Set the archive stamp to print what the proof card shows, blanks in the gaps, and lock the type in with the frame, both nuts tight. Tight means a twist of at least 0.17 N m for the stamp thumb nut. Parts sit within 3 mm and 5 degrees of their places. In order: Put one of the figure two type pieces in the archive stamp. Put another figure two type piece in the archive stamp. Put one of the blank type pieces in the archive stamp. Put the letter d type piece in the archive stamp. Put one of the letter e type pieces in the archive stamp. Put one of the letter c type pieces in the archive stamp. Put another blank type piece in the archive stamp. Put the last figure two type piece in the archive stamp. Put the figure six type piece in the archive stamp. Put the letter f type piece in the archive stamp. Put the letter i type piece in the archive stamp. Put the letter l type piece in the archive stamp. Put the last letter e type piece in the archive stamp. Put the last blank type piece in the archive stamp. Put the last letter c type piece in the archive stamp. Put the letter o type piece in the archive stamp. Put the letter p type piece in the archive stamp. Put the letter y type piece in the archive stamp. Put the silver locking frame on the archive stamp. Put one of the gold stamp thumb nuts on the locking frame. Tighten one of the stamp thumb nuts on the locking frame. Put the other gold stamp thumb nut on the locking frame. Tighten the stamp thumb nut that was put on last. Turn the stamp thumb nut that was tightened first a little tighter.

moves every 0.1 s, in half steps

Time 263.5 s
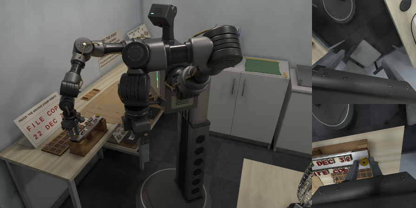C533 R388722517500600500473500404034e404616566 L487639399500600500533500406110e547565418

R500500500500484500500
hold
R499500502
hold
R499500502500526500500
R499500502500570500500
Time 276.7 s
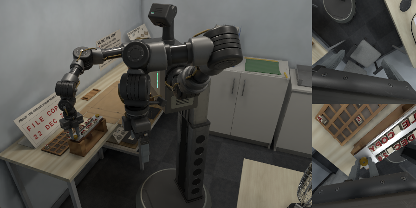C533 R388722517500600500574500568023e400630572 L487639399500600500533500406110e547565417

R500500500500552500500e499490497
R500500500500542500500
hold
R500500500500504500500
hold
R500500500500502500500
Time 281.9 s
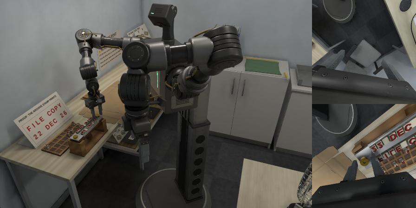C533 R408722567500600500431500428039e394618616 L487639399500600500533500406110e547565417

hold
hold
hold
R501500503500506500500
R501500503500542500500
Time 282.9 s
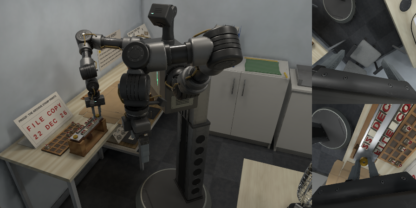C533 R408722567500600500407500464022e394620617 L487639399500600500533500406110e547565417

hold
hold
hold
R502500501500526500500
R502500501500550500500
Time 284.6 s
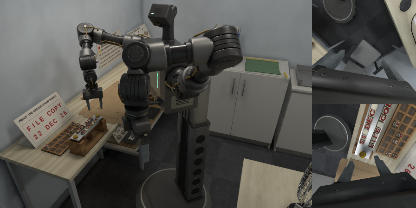C533 R406707568500600500402500480060e397609621 L487639399500600500533500406110e547565417

R468444513
R475460511
R486480504
hold
R500498500
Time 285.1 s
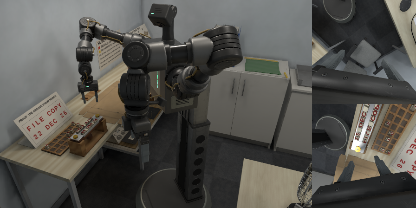C533 R401698570500600500402500480060e399603625 L487639399500600500533500406110e547565417

hold
hold
hold
hold
hold
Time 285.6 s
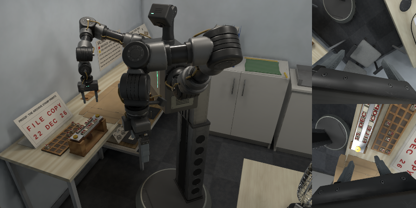C533 R401698570500600500402500480060e399603625 L487639399500600500533500406110e547565417

hold
hold
hold
hold
hold
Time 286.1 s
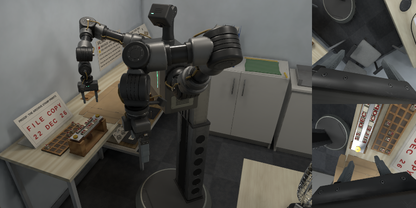C533 R401698570500600500402500480060e399603625 L487639399500600500533500406110e547565417

done
